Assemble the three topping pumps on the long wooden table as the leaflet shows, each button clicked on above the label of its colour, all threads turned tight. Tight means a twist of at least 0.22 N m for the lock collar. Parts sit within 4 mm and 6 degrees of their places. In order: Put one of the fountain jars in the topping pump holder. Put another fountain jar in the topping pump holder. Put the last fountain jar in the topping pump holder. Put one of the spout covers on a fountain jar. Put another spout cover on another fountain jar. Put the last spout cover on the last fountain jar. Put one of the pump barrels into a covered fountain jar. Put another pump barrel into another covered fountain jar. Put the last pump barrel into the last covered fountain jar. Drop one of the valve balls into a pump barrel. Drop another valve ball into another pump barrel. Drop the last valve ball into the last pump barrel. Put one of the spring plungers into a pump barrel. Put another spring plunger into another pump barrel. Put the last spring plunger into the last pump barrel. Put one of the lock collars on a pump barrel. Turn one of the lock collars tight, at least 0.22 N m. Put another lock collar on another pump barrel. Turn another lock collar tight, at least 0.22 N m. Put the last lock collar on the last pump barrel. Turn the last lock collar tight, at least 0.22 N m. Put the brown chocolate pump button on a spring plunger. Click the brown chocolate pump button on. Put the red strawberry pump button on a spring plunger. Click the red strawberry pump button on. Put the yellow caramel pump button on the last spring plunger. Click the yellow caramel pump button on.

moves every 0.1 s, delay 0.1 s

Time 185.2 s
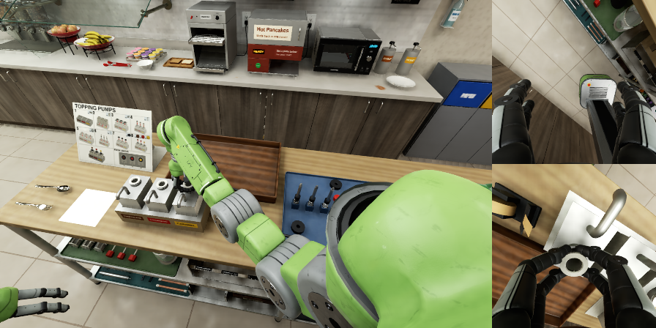C545 R447657375497600502407499463006t519489644i518510644m482512645r482488645e495610314 L372654271500600500582500557126t518574647i518426647m482426647r482574647e430615225 E465545

Rt500497500i500502500m500501499
Rt500496500i500503500m500502499r500497500
Rt500488502i500513502m500510501r500489501
Rt499484502i500518502m500514501r500485501
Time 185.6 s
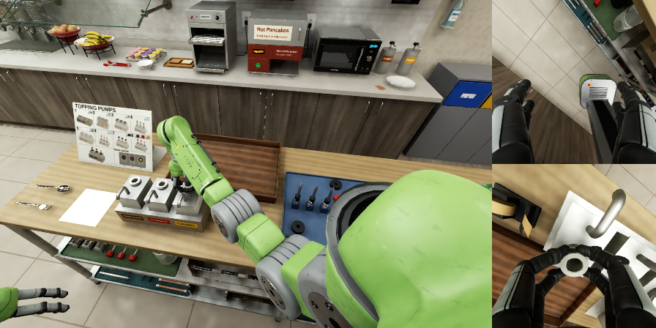C545 R447657375497600502407498463011t519486644i518512644m482515644r482485644e495610314 L372654271500600500582500557126t518574647i518426647m482426647r482574647e431615225 E465545

Rt499489503i500519503m500513502r500484502
Rt500496501m500506501r500492501
R504493500500501500500i500502501r500499501
R510482501500503500500i500497500
